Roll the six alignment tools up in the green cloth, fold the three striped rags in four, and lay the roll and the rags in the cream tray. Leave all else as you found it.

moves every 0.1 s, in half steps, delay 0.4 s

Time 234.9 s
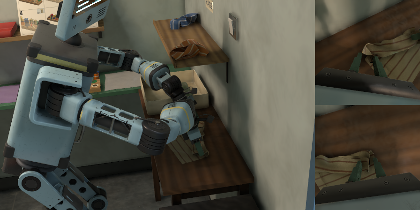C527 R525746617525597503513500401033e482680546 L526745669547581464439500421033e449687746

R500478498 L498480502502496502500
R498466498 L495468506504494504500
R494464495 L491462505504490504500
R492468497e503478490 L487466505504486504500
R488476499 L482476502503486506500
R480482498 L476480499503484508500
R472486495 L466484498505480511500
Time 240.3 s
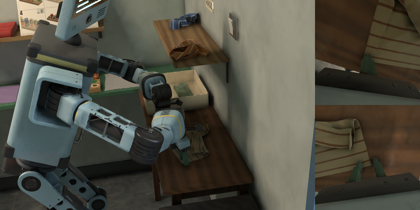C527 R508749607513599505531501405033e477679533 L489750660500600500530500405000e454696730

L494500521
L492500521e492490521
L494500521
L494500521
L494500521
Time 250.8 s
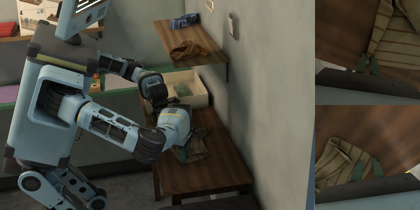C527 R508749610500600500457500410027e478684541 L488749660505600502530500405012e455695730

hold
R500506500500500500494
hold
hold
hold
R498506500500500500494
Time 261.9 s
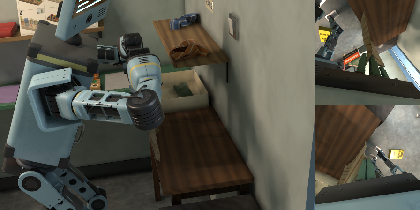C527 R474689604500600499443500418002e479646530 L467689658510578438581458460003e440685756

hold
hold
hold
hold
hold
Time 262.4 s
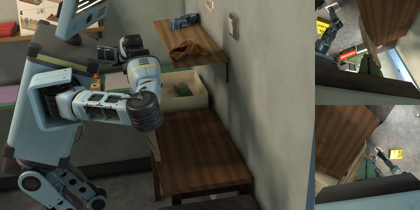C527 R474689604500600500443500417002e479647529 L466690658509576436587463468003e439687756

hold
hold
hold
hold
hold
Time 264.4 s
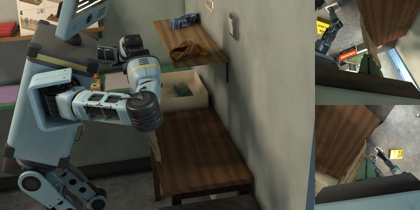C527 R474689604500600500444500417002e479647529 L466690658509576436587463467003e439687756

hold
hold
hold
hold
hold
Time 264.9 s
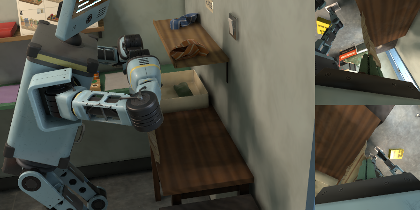C527 R474689604500600500444500417002e479647529 L466690658509576436587463467003e439687756

R490510501 L490510503
R481522504 L481524504
R479538510 L477540509
R480552514 L480554516
R485568523 L487570523
R493576529e515540528 L495578528
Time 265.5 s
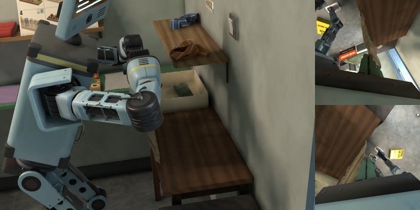C527 R473691604500600500444500417002e479648529 L465692658509576436587463467003e437688757

R495576528e513538526 L497574528
R498568522 L500566522
R505550507 L505550509
R515534492 L515536494e501510492
R529526477 L531526479e525516477
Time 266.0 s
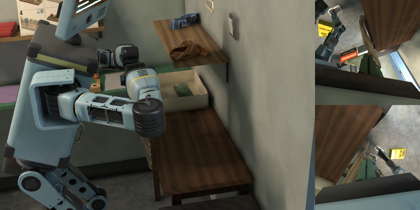C527 R469708610500600499443499418002e482658535 L461709663509576436587463468003e421693763

R540522468 L542520470
R550520465 L552516468
R556518468 L556514470
R557516478 L557516478
R554516486 L556518488
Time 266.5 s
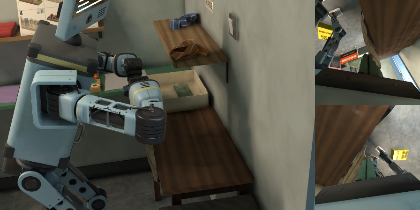C527 R473719608500600500443500418002e480663531 L466720662509576436587463468003e422698760

R555518492 L559516495
R561518497 L561514497
R564516499 L564514499
R566516501e510498517 L566514501
R568516504 L568514506502500498500
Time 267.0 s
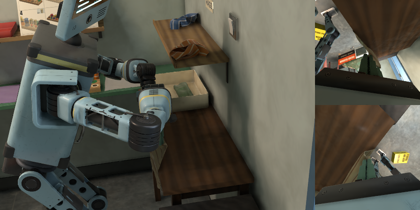C527 R488724602500600500443500418002e477665527 L481725656508576436587463467003e432702751

R568514508 L568514508502500496500
R570516508498500496500 L569514510503502494500
R571514510499500494500 L571512510503502490500
R573512510501500492500 L575512511506502485500
R575512511501500490500 L577512511508504481500
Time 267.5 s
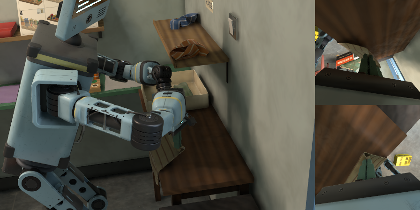C527 R506728603500600500443500418002e480665532 L499729657509577437587463467003e440701744

R577512511501500488500 L579510511510504479500
R577512511502500486500 L577510513510504479500
R564510507501500488500 L563508511508504481500
R545506507501500492500 L545506507506502487500
R524502503 L524502505503500492500
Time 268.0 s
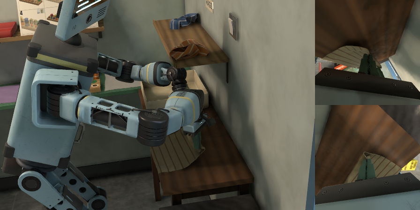C527 R526732605506600500444504418002e484667541 L519732659516578440580454462003e449699736

R508500501 L508500503502500496500
R500500498500500498500
hold
R500500500
L500500500
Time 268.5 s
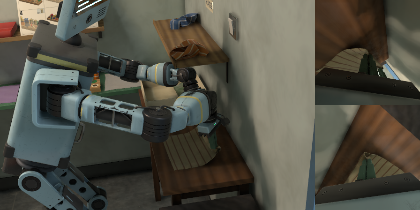C527 R539734607513599501444508417002e485668546 L531734661524579444573447457003e452697732

hold
hold
hold
R488494499 L486494498502506496500
R474488497e496488481 L470488497505512492500
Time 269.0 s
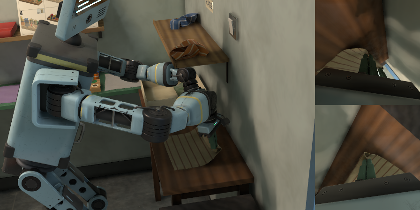C527 R539734607514599502444509417002e485668546 L531734661525579444573447457003e452697732

R460484496e493486473 L452486495509518489500
R452486495e489490469 L442486493512522487500
R450490494 L440488493510524487500
R450494494 L440494493510524487500
R450502494 L442502493510524487500
R450508494 L445508492510524487500
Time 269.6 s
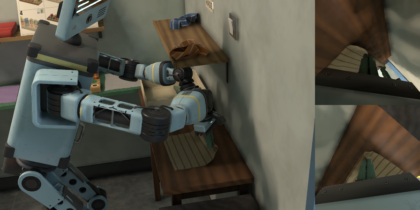C527 R532732606514599501444509417002e484666541 L524732660524580445564445447003e449697737

R452516495 L445514492509526489500
R452522495502502502500 L446522494509526489500
R456526495 L452524495509522491500
R462528496500500502500 L458526493507518493500e487502513
R468528494 L464526494507514493500
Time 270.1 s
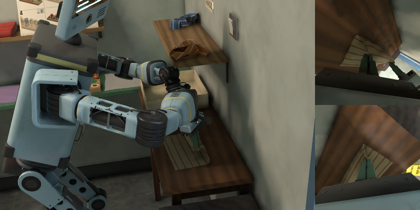C527 R518732605514599501444509417002e481667534 L508731658523582447543443430003e443698744

R472524495500500502500 L470524497507510495500
R476524497e496506496 L474524497506508497500
R478526498500502502500 L478526498506506497500
R484524498 L480526498506504499500
R486524496500502502500 L484524500506504499500
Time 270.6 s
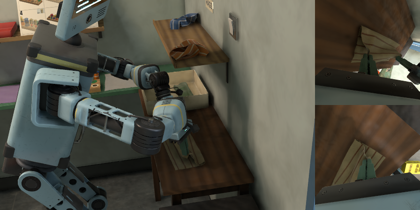C527 R508739604512599502444508418002e478671531 L497738656521584450525446420003e439699746

R490520499 L490520499
R494516499 L494516499
L498508500502500500500
L500502502
hold
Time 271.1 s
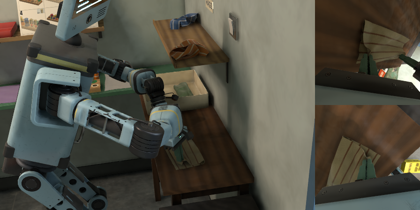C527 R503745603510599501443507418002e477674531 L491745656520586453520450416003e437702746

hold
hold
R500500498500500500510 L500500502500500500506
R498500496500500500514 L500500504500500500512
R496500496 L500500504
R495500493500500500507 L499500506500500500508
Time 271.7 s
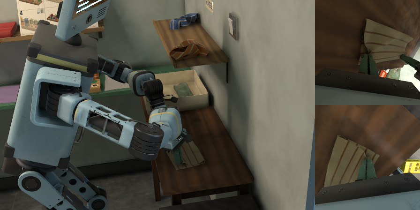C527 R502747603510599501442507419002e477674531 L491746656520586454520450416003e437702746

R495500493 L497500508
R495500493500500500508 L497500508500500500508
R495502493 L499500506
R495502491 L499498506
R497500494 L499498506
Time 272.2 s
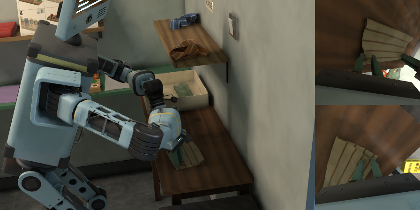C527 R502747602510599501442507418023e476674529 L491746657520586454520450416023e436702747

R496498496 L497498506
R498492498 L498494502
R500484500 L500486500
R500474500 L502472500
R500464498 L500464500
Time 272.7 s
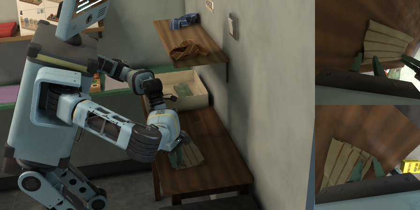C527 R501747600510599501442507419031e475674528 L490746659520586454520450416031e436701748

R500460500 L498462500
R500462500 L498462500
R500470500e504480498 L500468500
R500480500 L502480500
R500490500 L500492500
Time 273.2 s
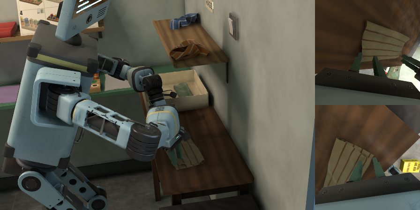C527 R500740600511599502443507419031e475671526 L490740659520586454520450416031e437699749

L500496500
hold
hold
R501498512498494502500 L494492519500500498500e490484519
R501494528496486504500 L487482543500502498500
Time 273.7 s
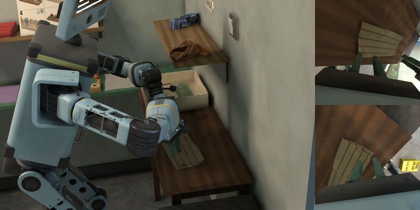C527 R500734600510599501443507418031e476668526 L490734659520586454520450416031e438697749

R499490546496476504500 L480474566500504496500
R497492560496470504503 L475470580501504494500
R499494566496468504500 L477468580501506494500
R498498570495468506500 L480470572501506494500
R500500574497468506500 L483476564501508492500
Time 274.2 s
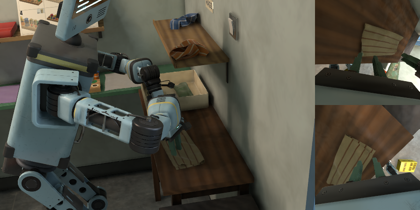C527 R500733605508600500451504413031e479667532 L488730667521586454518450415031e433693757

R499504580498466504500 L488478557503508492500
R498510588500464504500 L490482551503510492500
R497518596500464504500e516506592 L491484547503512490500
R497522598502464504500 L491486545505512491500
R497526596502466504500 L494486540505512491500
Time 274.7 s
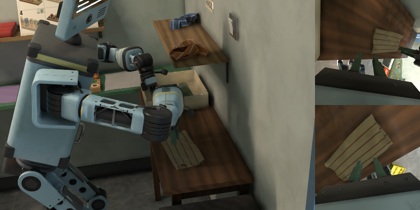C527 R500733625504600499480500402034e487668551 L483723687524585454509450414031e418682770

R497530580500470504500 L495490530503510492500
R497528562500476502500 L496492520502506496500
R497526544502482500500 L499496512
R497526528502486498500 L499498506
R498522514500490498500
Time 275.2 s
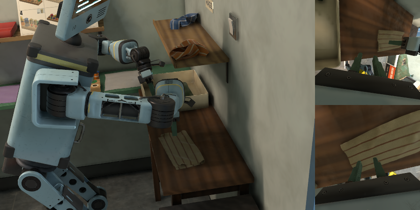C527 R500739650500600499512499401034e488672576 L481719698527585454496453412031e408674775

R499516508
R500508502500498500500
hold
R500500500
hold
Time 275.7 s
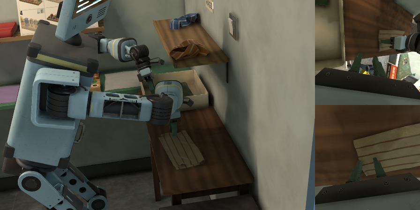C527 R499745657500600499524499403034e487675584 L480718700527585454495454411031e407673776

hold
R500502500
R500506500
R500510500
R498512500
R498512498
R500510498
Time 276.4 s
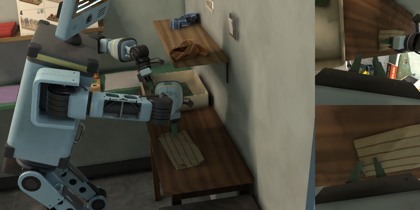C527 R499746657500600500524500403034e487676584 L480718700527585454495454411031e407673776

R500510498
R500508500502500500497
R500506500500500500496
hold
R500506500500500500503
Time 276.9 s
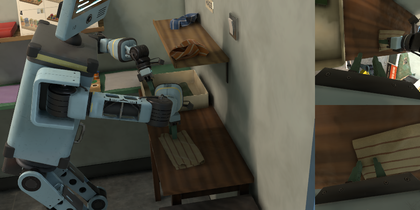C527 R499749657500600500524500403034e486677584 L480718700527585454495454411031e407673776

hold
hold
hold
R498504498498500500495
hold
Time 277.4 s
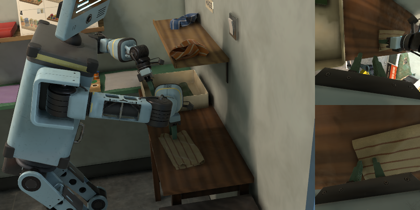C527 R499749657500600500524500403033e486677584 L480718700527585454495454411031e407673776

R500506500500500500500
hold
R500506498500500500495
R500506496
R501506494498500500495
hold
